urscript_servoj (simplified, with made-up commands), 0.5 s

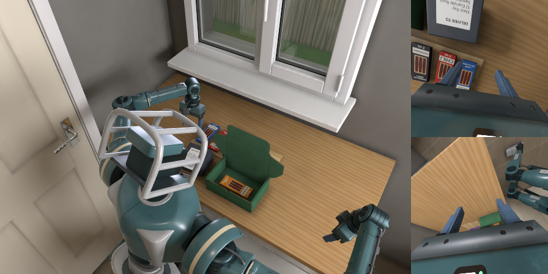R joints 88 77 -84 93 110 -85 -69, 441 -381 960, 4 38 -92, -100 8 -1, 74. L joints 83 60 -83 83 92 -97 40, 476 382 911, -14 -4 -99, -29 96 0, 74. Torso joints 360. Base. Camera -220 -523 2021, 45 52 -72, 73 -69 -5
right: servoj([1.5312, 1.3395, -1.4705, 1.6297, 1.9282, -1.4821, -1.2096])
right: rq_move(82)
left: servoj([1.4446, 1.0461, -1.4464, 1.4462, 1.5984, -1.6962, 0.6967])
left: rq_move(83)
set_torso([0.360])
set_base([0.000, 0.000, 0.0000])

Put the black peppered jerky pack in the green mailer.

right: servoj([1.5315, 1.3374, -1.4708, 1.6282, 1.9274, -1.4836, -1.2091])
left: servoj([1.4441, 1.0470, -1.4462, 1.4466, 1.5980, -1.6945, 0.6963])
set_base([0.002, 0.013, -0.0849])
